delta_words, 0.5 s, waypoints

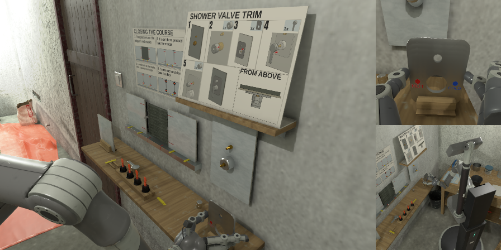R 109 655 693, 76 0 65, 65 0 -76, 113, tips 0 -73 177, 30 110 169, 0 64 178, -30 117 163. Base. Camera 749, 0 37 93, 100 0 0

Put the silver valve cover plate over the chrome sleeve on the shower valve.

R up 67 away 6 tipaway 0 close 15t500528501i500499501m500460496r500487509 B500500500
